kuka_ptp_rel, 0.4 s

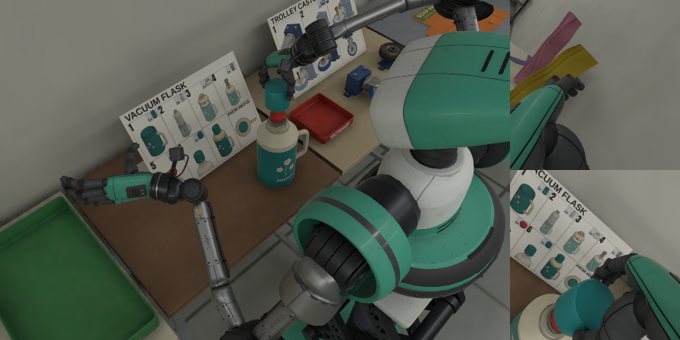R joints 127 44 -114 120 -104 67 -104, 463 -92 354, -1 0 -100, 100 6 -1, 61, tips 16 9 125, 24 86 125, 6 85 125, -10 43 56, -22 42 51. L joints 6 37 -5 124 -38 -65 143, 541 382 403, 100 1 -3, 0 -99 -14, 96, tips 15 37 106, 21 -129 107, 4 -130 108, -12 -131 105, -31 -125 83. Torso joints 355. Base. Camera -137 557 1130, 45 -42 -78, -70 -72 -2

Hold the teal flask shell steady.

R: PTP_REL {A1 -0.10, A2 -0.81, A3 0.17, A4 -0.48, A5 0.17, A6 0.15, A7 0.22}
R: GRIP(46.2)
R: SET_thumb({thumb_x -0.8, thumb_y -0.1, thumb_z -1.0})
L: PTP_REL {A1 -0.18, A2 0.15, A3 0.36, A4 -0.34, A5 0.28, A6 0.40, A7 0.26}
SET_base({forward 0.3, left -0.2, turn_left 0.02})
